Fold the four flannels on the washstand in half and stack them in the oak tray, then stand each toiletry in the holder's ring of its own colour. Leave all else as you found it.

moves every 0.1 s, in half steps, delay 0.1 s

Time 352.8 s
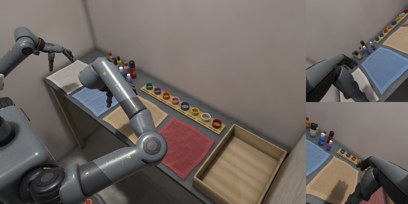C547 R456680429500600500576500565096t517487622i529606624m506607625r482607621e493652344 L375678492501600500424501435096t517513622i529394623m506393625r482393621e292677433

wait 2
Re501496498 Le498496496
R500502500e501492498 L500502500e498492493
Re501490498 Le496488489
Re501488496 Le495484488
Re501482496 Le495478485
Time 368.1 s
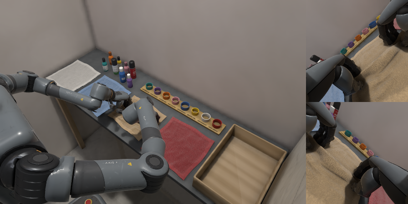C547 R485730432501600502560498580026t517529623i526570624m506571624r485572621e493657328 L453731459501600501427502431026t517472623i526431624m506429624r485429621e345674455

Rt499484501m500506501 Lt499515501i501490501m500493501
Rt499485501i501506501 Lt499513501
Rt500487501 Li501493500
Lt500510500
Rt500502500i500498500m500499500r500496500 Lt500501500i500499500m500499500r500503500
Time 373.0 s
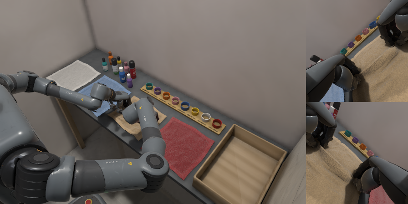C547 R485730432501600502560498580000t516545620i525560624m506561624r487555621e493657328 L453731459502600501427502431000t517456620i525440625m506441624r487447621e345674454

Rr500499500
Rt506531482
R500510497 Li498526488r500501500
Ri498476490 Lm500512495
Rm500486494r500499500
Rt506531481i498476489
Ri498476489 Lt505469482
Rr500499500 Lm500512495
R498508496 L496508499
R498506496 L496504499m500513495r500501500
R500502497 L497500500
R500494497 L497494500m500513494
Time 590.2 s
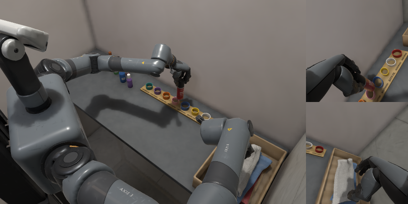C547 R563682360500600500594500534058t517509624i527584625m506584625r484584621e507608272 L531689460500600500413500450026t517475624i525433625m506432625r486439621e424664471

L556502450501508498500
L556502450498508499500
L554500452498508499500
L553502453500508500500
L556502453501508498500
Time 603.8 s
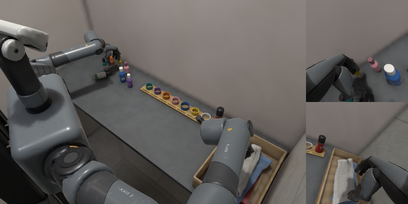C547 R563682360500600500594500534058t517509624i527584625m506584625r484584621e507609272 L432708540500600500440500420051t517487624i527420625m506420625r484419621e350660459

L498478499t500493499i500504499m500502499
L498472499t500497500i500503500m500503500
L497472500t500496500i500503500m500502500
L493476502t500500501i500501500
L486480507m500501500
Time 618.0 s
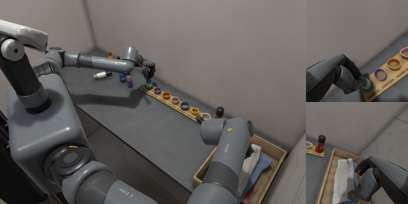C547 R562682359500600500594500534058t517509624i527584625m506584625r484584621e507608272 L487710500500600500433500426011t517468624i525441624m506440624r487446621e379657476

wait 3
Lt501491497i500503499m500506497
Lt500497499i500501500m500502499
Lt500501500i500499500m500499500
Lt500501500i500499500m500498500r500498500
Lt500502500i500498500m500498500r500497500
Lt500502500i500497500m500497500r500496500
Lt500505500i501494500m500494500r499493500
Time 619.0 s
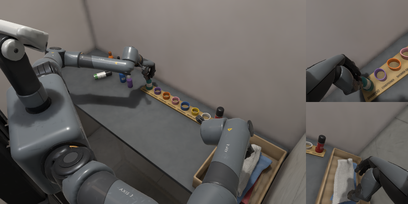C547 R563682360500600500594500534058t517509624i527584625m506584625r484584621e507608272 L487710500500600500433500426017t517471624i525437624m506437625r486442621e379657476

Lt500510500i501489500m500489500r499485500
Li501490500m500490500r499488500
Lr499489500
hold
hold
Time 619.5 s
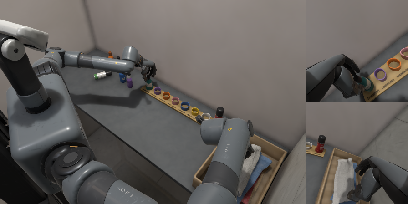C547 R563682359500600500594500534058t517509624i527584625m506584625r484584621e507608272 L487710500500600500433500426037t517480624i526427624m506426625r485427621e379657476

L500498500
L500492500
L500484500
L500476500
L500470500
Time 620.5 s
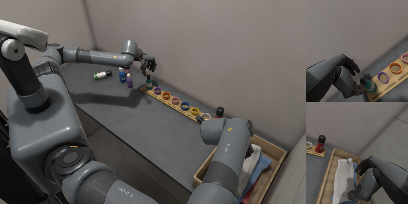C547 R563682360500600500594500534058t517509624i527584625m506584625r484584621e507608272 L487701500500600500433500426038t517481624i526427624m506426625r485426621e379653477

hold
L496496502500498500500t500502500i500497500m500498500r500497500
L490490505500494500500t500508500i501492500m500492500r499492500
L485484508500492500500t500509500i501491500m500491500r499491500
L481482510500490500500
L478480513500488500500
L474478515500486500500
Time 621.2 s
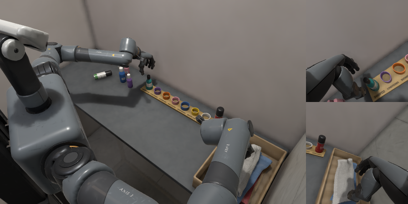C547 R563682359500600500594500534058t517509624i527584625m506584625r484584621e507608272 L483697502500600500438500421055t517489624i527418624m506417625r484417621e376650477

L468480520500482500500
L462486520502480501500
L456492523503478503500
L455494525502478504500e481476497
L454494526500478506500
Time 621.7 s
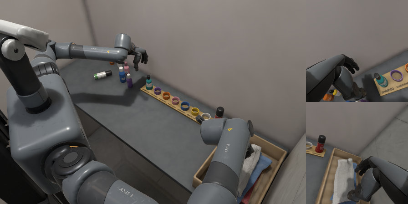C547 R562682359500600500594500534058t517509624i527584625m506584625r484584621e507608272 L473694507499600501453500411056t517490624i527417624m506417625r484417621e370645476

L451494527500476506500
L451496527502476504500
L451498527503478505500
L448498527502478507500
L450498525500476506500
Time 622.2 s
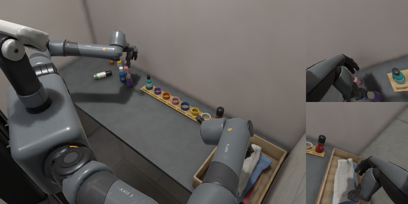C547 R562682359500600500594500534058t517509624i527584625m506584625r484584621e507608272 L460692515494600501473500404056t517490624i527417624m506417625r484417621e365642474

L450498525502476504500
L450498525503476505500
L451500524502478507500e487492494
L452502525499478507500e493494496
L450506525499478507500e491498495
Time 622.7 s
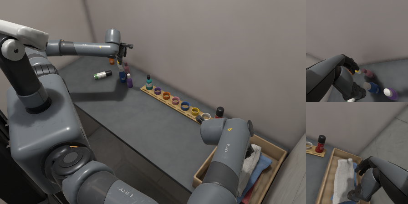C547 R562682359500600500594500534058t517509624i527584625m506584625r484584621e507608272 L446692522489599500495500400056t517490624i527417624m506417625r484417621e361641472

L447510526499478507500e491500495
L445512524499478507500e490502494
L445514524499478507500e490500494
L449518523499478507500e497504497
L452522522501478508500e498504499
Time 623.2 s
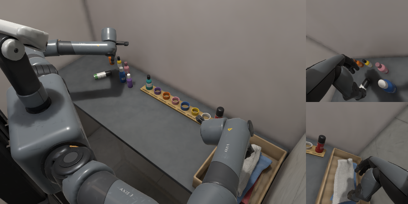C547 R562682359500600500594500534058t517509624i527584625m506584625r484584621e507608272 L432695528484599496516499401056t517490624i527417624m506417625r484417621e358642470

L459524520501478508500
L466524518499480507500
L473528514499484504500
L478534510499490504500
L484536510499492504500
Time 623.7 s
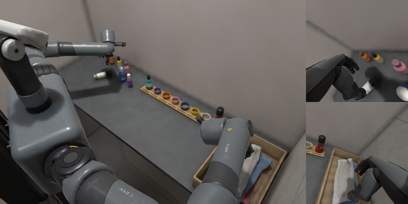C547 R562682360500600500594500534058t517509624i527584625m506584625r484584621e507608272 L421704533479597492534500406056t517490624i527417624m506417625r484417621e359644471

L488538508
L492536506500496503500
L493530502
L496522502499498502500
L497518500
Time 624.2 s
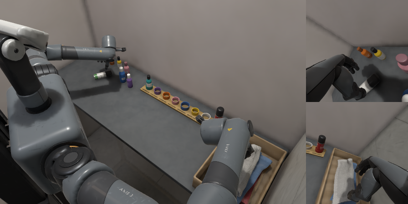C547 R563682360500600500594500534058t517509624i527584625m506584625r484584621e507608272 L419712535477597491537500407056t517490624i527417624m506417625r484417621e361647471

L499510502
hold
hold
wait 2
L501502498
L501504498
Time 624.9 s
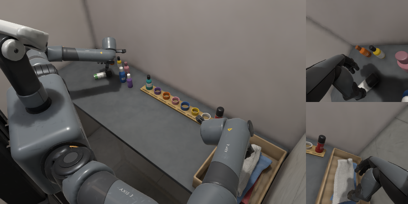C547 R562682359500600500594500534058t517509624i527584625m506584625r484584621e507608272 L419714535476597490538500407056t517490624i527417624m506417625r484417621e361648471

L501506498
L501508498502500501500
L501510498
L500510500
L500512500
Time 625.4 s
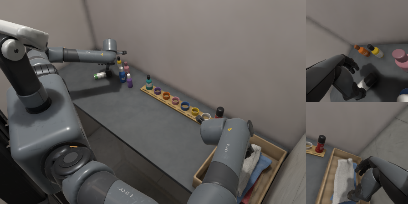C547 R563682360500600500594500534058t517509624i527584625m506584625r484584621e507608272 L419716535476597491538500407056t517490624i527417624m506417625r484417621e362650471

L501512498
L500510497e502498501
L498510499
L500510500
L500512500
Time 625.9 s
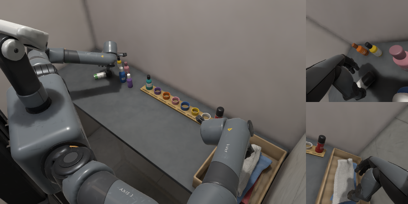C547 R562682359500600500594500534058t517509624i527584625m506584625r484584621e507608272 L419719534476597491538500407056t517490624i527417624m506417625r484417621e363650471

L500512500
L500512500
L500510500
L500510500
L500510500
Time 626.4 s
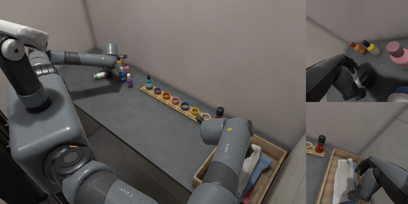C547 R562682359500600500594500534058t517509624i527584625m506584625r484584621e507608272 L419722535476597491538500407056t517490624i527417624m506417625r484417621e363652471

L500512500
L500512500
L500512500
L498512499
L498512499
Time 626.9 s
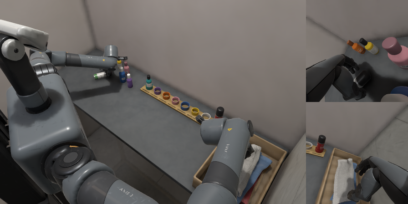C547 R563682360500600500594500534058t517509624i527584625m506584625r484584621e507608272 L419725535476597491538500407056t517490624i527417624m506417625r484417621e364654471

L500510500
L500508500
L500508500
L500506500
L500504500
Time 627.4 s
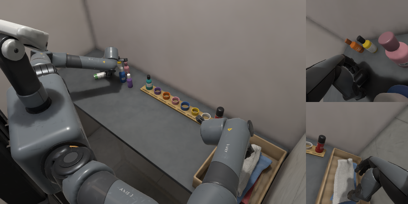C547 R563682360500600500594500534058t517509624i527584625m506584625r484584621e507608272 L419728535476597491538500407056t517490624i527417624m506417625r484417621e364655471

hold
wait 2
Lt500495500i500505500m500505500r500505500
hold
Lt500498500i500501500m500501500
Lt500493500i500503500m500501500
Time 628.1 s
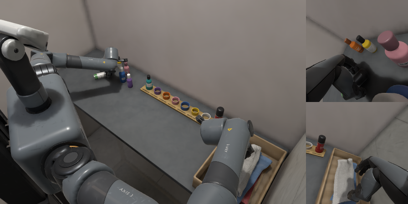C547 R563682360500600500594500534058t517509624i527584625m506584625r484584621e507608272 L419728535476597491538500407049t517486624i526421624m506421625r485421621e364655471

Lt500499500i500501500
Lt500494500i500505500m500503500
Lt500499500i500502500r500502500
Lt500496500i500505500m500505500r500505500
Lt500496500i500504500m500505500r500505500
Li500504500m500505500r500505500
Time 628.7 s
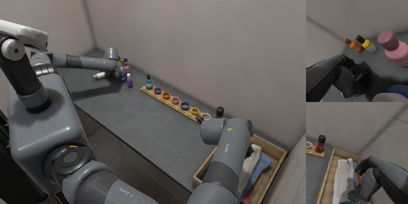C547 R562682360500600500594500534058t517509624i527584625m506584625r484584621e507608272 L419728535476597491538500407039t517481624i526426625m506424625r485424621e364655471

Lt500496500i500504500m500505500r500506500
Lt500496500i500504500m500505500r500506500
Lt500496500i500504500m500505500r501506500
Lt500498500i500501500m500501500
Lt501492498i500503499m500501499
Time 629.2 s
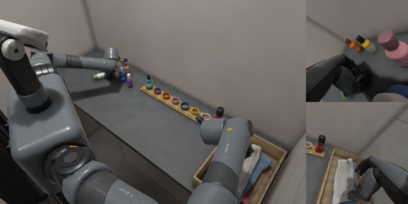C547 R562682359500600500594500534058t517509624i527584625m506584625r484584621e507608272 L419728535476597491538500407031t517477624i526430625m506430625r486433621e364655471

Lt501485496i500506498m500503498
Lt501484496i499508498m500504498r500501500
Li499509498m500506498r500503499
Li499510498r500504499
hold
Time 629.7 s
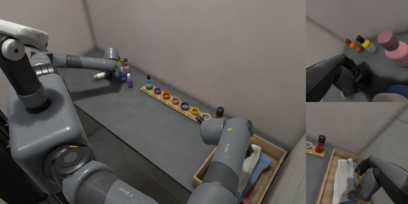C547 R563682360500600500594500534058t517509624i527584625m506584625r484584621e507608272 L419728535476597491538500407029t517475623i526430624m506430624r486434621e364655471

Lr500503499
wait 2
L500494500
L500490500
L500486500
L498482499
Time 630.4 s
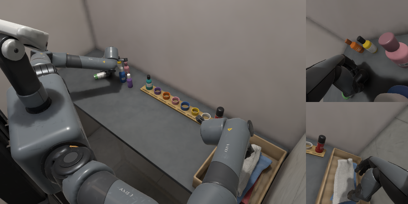C547 R563682360500600500594500534058t517509624i527584625m506584625r484584621e507608272 L419727535476597491538500407028t517475623i526430624m506431624r486436620e364655471

L498478499
L500476500
L500474500500498500500
L500472500
L500468500e495476503
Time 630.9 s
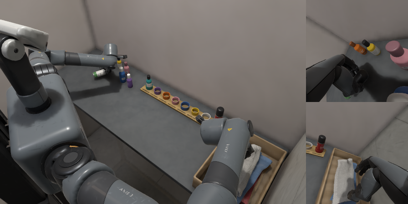C547 R563682360500600500594500534058t517509624i527584625m506584625r484584621e507608272 L419720534476597490538500408028t516475623i526430624m506431624r486437620e363651471

L498464499
L500460497500504500500
L501456496498508499500
L504452493500510497500
L508450491501510498500t503485496m500504499
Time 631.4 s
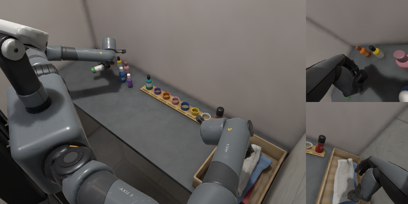C547 R563682360500600500594500534058t517509624i527584625m506584625r484584621e507608272 L419710534477597491535500406028t516475623i526430624m506431624r486437620e359644471

L509450487501510498500
L511450483500512497500
L514460480500514494500
L517468480501516493500
L521474476499520492500e483500489
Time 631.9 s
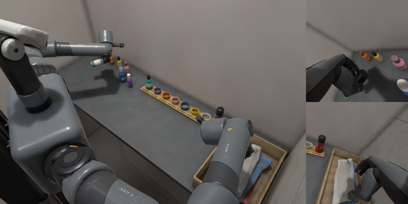C547 R563682359500600500594500534058t517509624i527584625m506584625r484584621e507608272 L423698530480598495523500403028t517475623i526430625m506431624r486437620e355642468

L526478472501520490500e482502487
L533480470501520490500e488508490
L537482469499520489500e489508491
L540484466499522489500e492506494
L542486463499522489500e494506495
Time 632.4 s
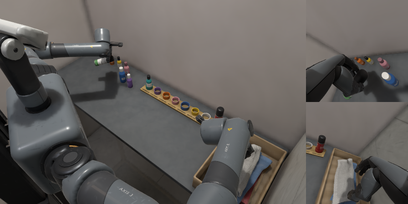C547 R563682360500600500594500534058t517509624i527584625m506584625r484584621e507608272 L431692522488599498504498400028t517475623i526430625m506431624r486437620e351643465

L547486461499520489500
L548486462499520489500
L548490462499520489500
L548492462499520489500
L548494462499520489500
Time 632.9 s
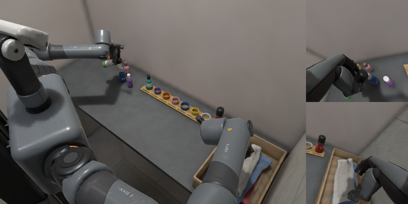C547 R563682360500600500594500534058t517509624i527584625m506584625r484584621e507608272 L444689511498600499484499401028t517475623i526430625m506431624r486437620e352645466

L547494464499520489500e505500504
L544496464498518487500e503500503
L543498465495514485500e506506502
L543498468493510484500e507508504
L543498468493510484500
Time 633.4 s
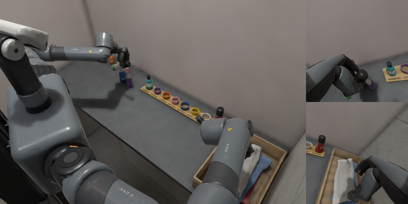C547 R562682359500600500594500534058t517509624i527584625m506584625r484584621e507608272 L457688501510599496469499405028t517475623i526430625m506431624r486437620e354646467

L543498468492510485500
L543498468492508485500t501486497
L546498468493508484500
L546498468493508484500
L546498468492508485500
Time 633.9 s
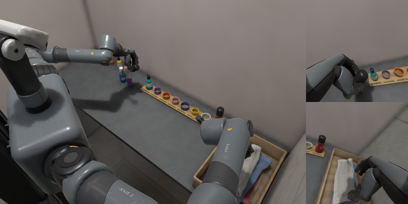C547 R562682360500600500594500534058t517509624i527584625m506584625r484584621e507608272 L471688491525596487460498408028t517475623i526430625m506431624r486437620e357649469

L546498468492510485500
L544500469493510484500
L546500471493508484500e518512507
L547500469493508484500e522512508
L547500469492508485500e522522505
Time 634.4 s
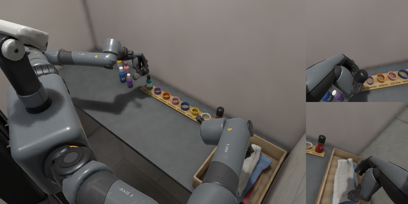C547 R562682360500600500594500534058t517509624i527584625m506584625r484584621e507608272 L483687484535591479453498412028t517475623i526430625m506431624r486437620e363653471

L546500471492510485500
L546500471493510484500
L547500469493508484500
L546500471493508484500
L546500471492508485500
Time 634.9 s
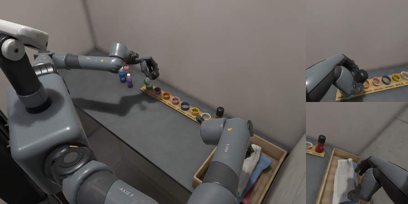C547 R562682360500600500594500534058t517509624i527584625m506584625r484584621e507608272 L496687475546583469445499416028t517475623i526430625m506431624r486437620e370661471

L547500469492508485500
L547502469492506485500
L547502472489506485500
L547502472489504485500
L549502471489504485500
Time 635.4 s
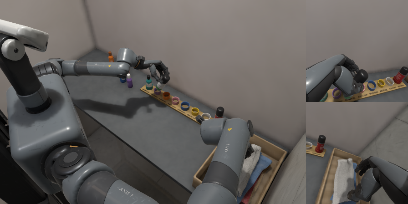C547 R563682359500600500594500534058t517509624i527584625m506584625r484584621e507608272 L509687467554574459440499420028t517475623i526430625m506431624r486437620e379671469

L549504471489504485500
L549504471489504485500
L549504471489504485500
L550504472488504487500
L549504473488504487500e538526483
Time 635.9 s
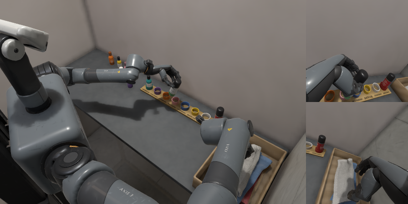C547 R563682360500600500594500534058t517509624i527584625m506584625r484584621e507608272 L523688458561561449437499423028t517475623i526430625m506431624r486437620e390680464

L550506472489504485500e537524481
L549506473489502485500
L549506473489504485500
L545506475489504485500t503486497m500503500
L542508475488504487500
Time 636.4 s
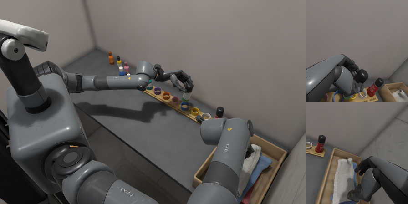C547 R563682359500600500594500534058t517509624i527584625m506584625r484584621e507608272 L537689451566546441433500425028t517475623i526430625m506431624r486437620e401687459

L541506477489502488500
L538506480491502489500
L534508482492502491500
L533508483492502491500
L529510485495502493500
